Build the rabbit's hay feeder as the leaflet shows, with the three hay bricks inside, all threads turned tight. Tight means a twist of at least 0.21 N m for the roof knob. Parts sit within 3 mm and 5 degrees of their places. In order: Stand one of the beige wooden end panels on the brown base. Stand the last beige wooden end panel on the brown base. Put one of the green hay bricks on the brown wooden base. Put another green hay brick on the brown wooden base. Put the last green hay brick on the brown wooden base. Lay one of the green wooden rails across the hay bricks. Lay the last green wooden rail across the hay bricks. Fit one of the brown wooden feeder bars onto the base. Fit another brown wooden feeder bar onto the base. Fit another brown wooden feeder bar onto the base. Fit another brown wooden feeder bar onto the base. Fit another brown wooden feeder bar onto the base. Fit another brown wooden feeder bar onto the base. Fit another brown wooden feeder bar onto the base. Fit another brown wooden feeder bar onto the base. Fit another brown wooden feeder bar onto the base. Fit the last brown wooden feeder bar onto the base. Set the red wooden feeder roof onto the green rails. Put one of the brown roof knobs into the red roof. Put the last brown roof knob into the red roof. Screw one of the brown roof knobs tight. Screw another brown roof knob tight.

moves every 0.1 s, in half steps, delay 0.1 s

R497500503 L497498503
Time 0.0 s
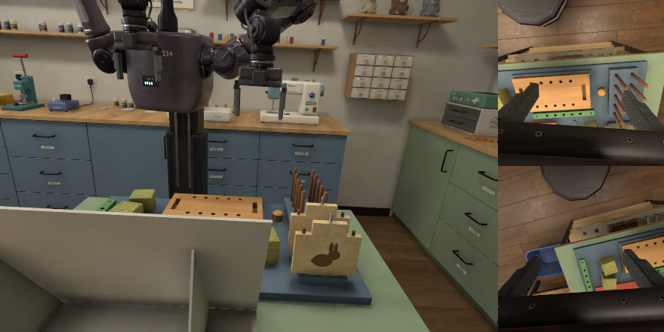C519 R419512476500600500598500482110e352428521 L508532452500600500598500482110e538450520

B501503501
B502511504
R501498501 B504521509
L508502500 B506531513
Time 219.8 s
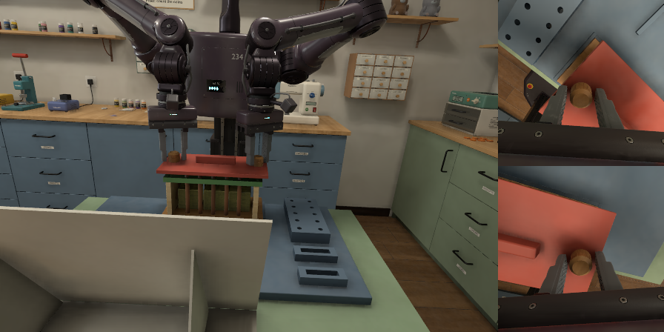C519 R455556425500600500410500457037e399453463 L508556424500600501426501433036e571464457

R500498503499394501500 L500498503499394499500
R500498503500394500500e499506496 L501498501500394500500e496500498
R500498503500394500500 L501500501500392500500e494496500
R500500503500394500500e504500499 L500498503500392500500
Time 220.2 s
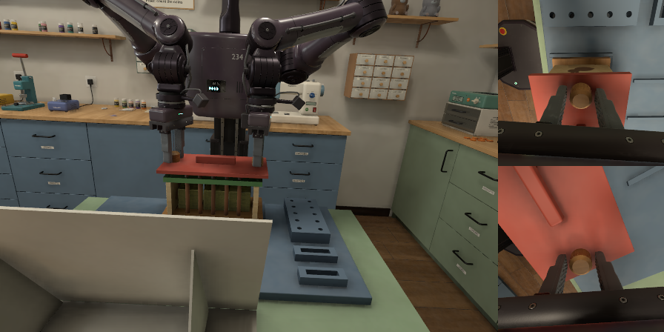C519 R455556425501600500470500405037e398453464 L508556424500600500498500400036e571463457

R500498503500392500500e502504496 L500498503500394500500e497502497
R500498500500394500500e500504494 L500500503500394500500e494498497
R499500501499394501500e503504494 L499500501500394500500
R500500503499394501500 L500498503500394500500
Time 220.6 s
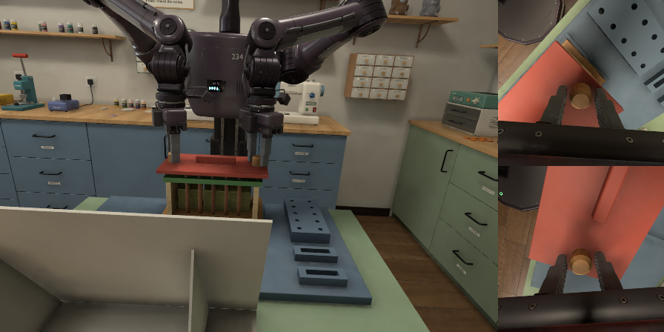C519 R455556424501600500550500413037e398453464 L508556424500600500572500431036e571463457

R500498503500418500500 L500498503500418500500
R500498503500462500500 L500498503500462500500
hold
hold
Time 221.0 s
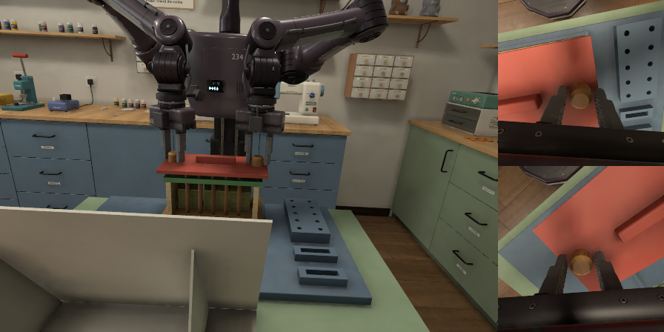C519 R455556425501600500584499446037e399451464 L508556424500600500596500472036e572467456

R499498501500500500463 L499500501500500500463
hold
hold
hold
hold
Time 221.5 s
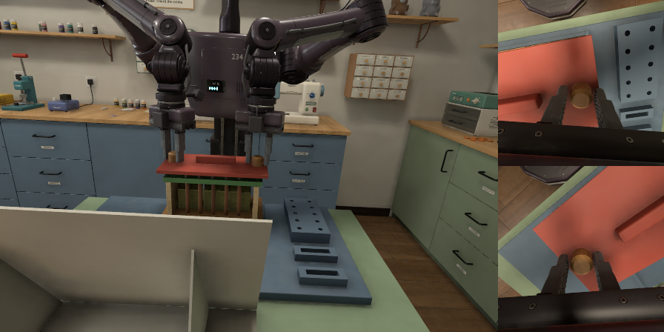C519 R455556424500600500584499446027e400451464 L508556423500600500596500472028e572467456

hold
R500500503500524500500 L500498503500524500500e493490501
R500500503500564500500 L500498503500564500500
R500500503500592500500 L500498503500592500500
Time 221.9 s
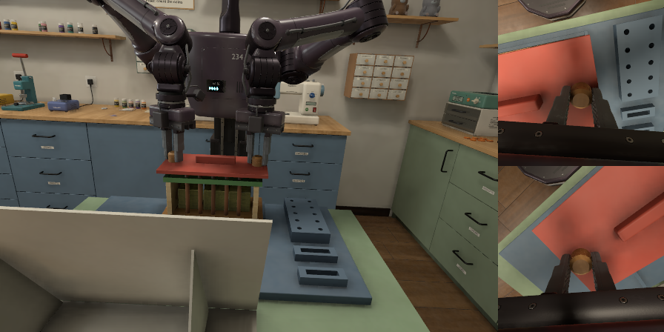C519 R455556424500600500580500440026e399452464 L508556423500600500594500465027e571466456

R500500503500600500500 L500498503500598500500e490482504
R500500503499600499500 L500498503500600500500
R500500503499600499500 L500498503500600500500
R501500501499600499500e492520491 L500498503500600500500e487482507
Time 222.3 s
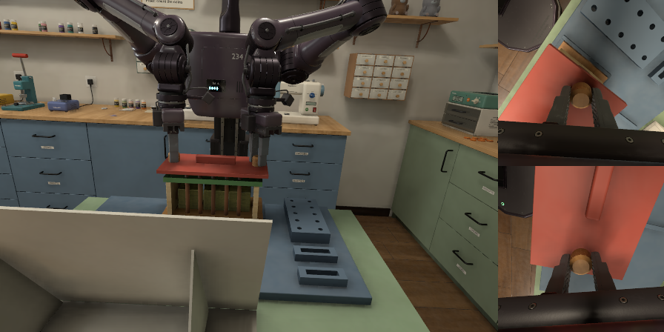C519 R455556425500600500519500402026e396456462 L508556424500600500546500411027e570462457

R501500501499598499500 L500498503500600500500
R501500501499600499500 L500498503500600500500
R500500500499600499500 L500498503500600500500e487480507
R500500500499600499500 L500498503500600500500
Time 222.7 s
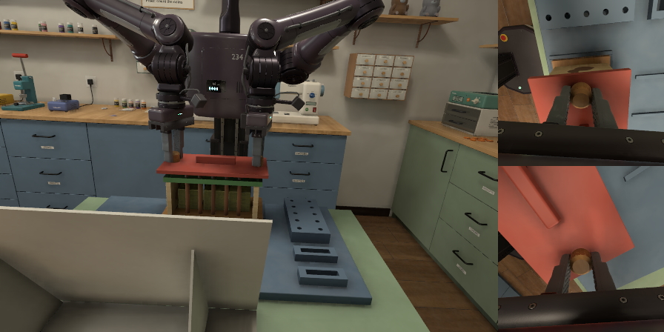C519 R455556425500600500445500417026e394461460 L508556424500600500471500404027e568458459

R499500501500600500500e496516493 L500498503500600500500
R500500500500600500500 L500498503500600500500
R501500501500600500500e503500497 L501498501501600501500
R500500503500600500500e506494500 L500498503501600501500e496498498
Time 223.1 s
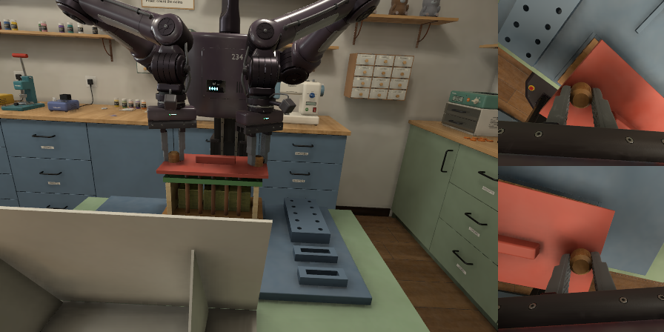C519 R455556425501600500402501479026e392465459 L508556424500600500412500452027e565454461

R499500501500600500500 L500498503499600501500
R499500501500600500500e503502497 L499498501499600501500e502506496
R499500501500600500500e506494500 L499498501500600500500
R499500501500600500500 L499498501501598501500e502506496
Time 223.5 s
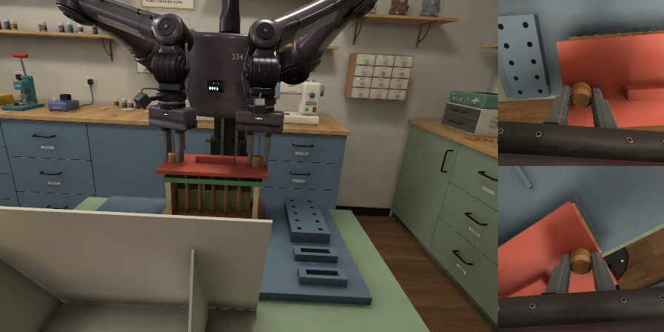C519 R455556425501600500415500553026e393464459 L508556424500600500404500527027e565453461

R499500501500600500500e504498499 L499498501501600501500
R499500501500602500500 L499498501499602501500e500504497
R500500503500602500500e499508496 L501498504499602501500
R500500503500602500500e503498500 L501498504501602501500e494496500
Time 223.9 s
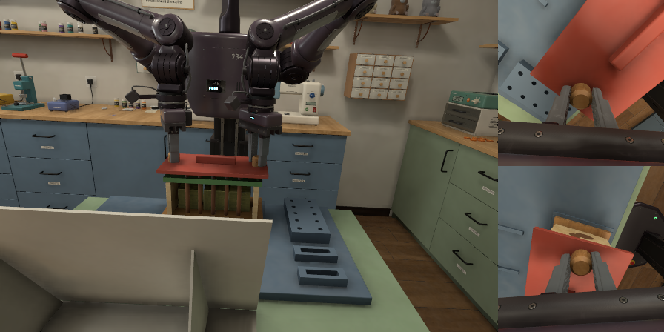C519 R455556424500600500475500597027e393464459 L508556423500600500449500586027e565453461

R500498503499602499500 L500498503500602500500e497506494
R501498501500602500500e500508494 L499498501500602500500
R501498501500602500500e507496499 L500498503500602500500e497504497
R501498501500578500500 L500498503500578500500
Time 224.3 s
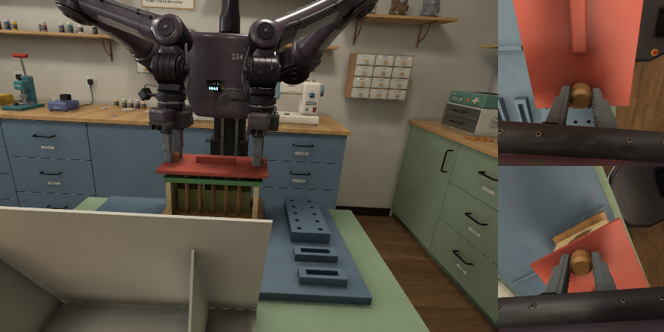C519 R455556425500600500550500587027e392465459 L508556424500600500523500597027e565453461

R499498501500538500500 L501500501500536500500
L500500503500510500500
hold
hold
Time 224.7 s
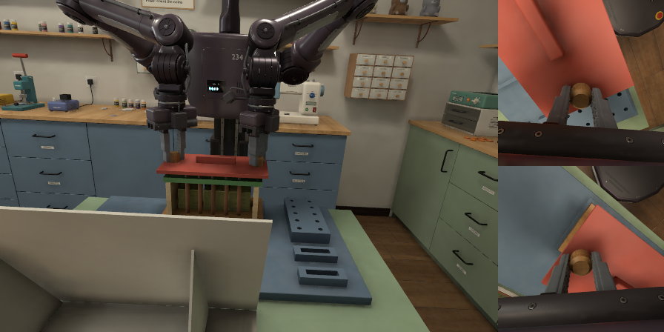C519 R455556425500600500577500564027e393464459 L508556424500600500555500584026e565453461

R499498501500502500515 L500500503500502500516
hold
hold
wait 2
R500500503
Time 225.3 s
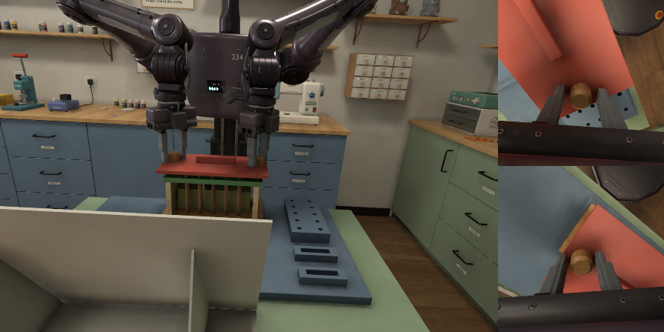C519 R455556424500600500577500564042e393464459 L508556424500600500555500583042e565453461

R501488504 L501486501
R501468504e502480509 L501466501
R491450505497494500538e499464523 L508450503500496500537
R474438507499484501500e491452538 L527440505500486500500
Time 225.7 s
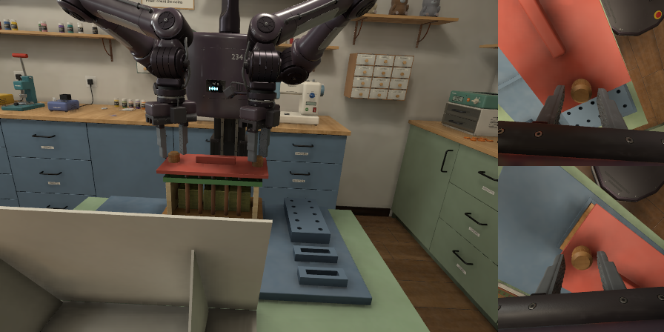C519 R455552424501600500577500564049e392462460 L508551423500600500555500583042e565452463

R459440508500478500500e480460543 L542442508500476500500
R447452508500472500500 L555452507500470500500
R440464509501468501500 L559464505500468500500
R440470509501466501500 L559470505500468500500
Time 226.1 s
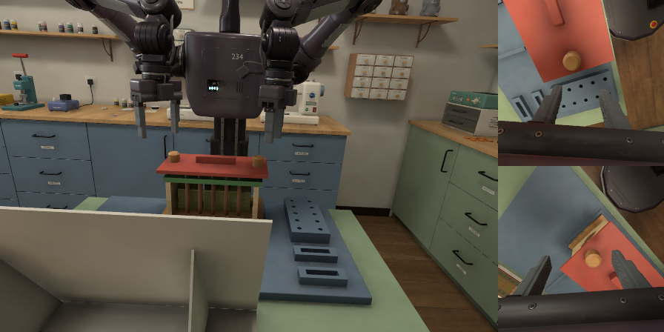C519 R445540426501600499563500577080e387454470 L518540425500600500538500592056e573448470

R442476507500468500500 L558476504500468497500
R446482509500470500500e476492536 L554482505500470497500
R456488508500476500500e489484532 L544488506500476500500
R467496506500482503500e495488521 L532496506500482500500
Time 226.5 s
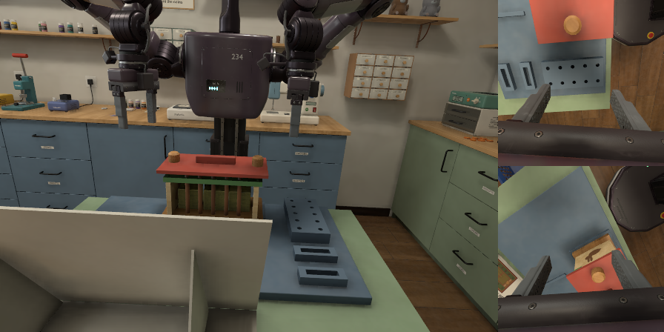C519 R432535427501600500543500590080e379453478 L530535425500600500516500599079e581449477

R480500505500490503500e500494508 L520502504500490500500
R493500501500496500500e501496501 L510502502
R499500501
L499498501499500499500
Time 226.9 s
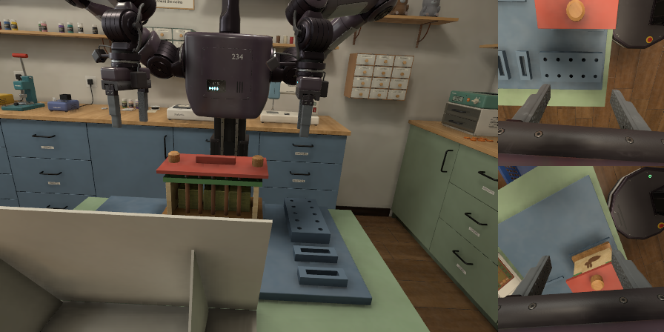C519 R429535428501600500537500593080e378451482 L534535425499600500509500600079e585451480

hold
hold
hold
hold
R503498500 L500500503
